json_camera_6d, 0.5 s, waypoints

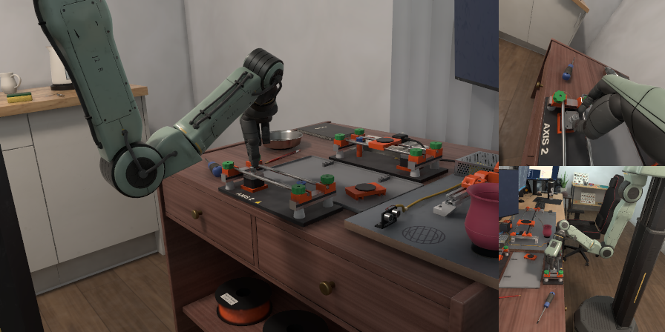R 11 -19 1144, 7 95 29, -12 -28 95, 9, tips 20 37 148, 21 77 150, 8 53 78, -13 50 70. Base. Camera 412, -6 -95 -30
{"arm": {"position": [0.011, -0.019, 1.144], "rotation": [-0.990, 0.102, -0.097, -0.123, -0.282, 0.952], "gripper": 0.009, "thumb": [0.020, 0.037, 0.148], "index": [0.021, 0.077, 0.150], "middle": [0.008, 0.053, 0.078], "ring": [-0.013, 0.050, 0.070]}, "base": [0.000, 0.000, 0.000]}

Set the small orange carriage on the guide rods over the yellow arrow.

{"arm": {"position": [0.089, -0.034, 1.118], "rotation": [-0.957, -0.021, 0.291, 0.284, -0.298, 0.911], "gripper": 0.035, "thumb": [0.019, 0.017, 0.148], "index": [0.019, 0.095, 0.150], "middle": [0.008, 0.053, 0.087], "ring": [-0.013, 0.049, 0.080]}, "base": [0.000, 0.000, 0.000]}
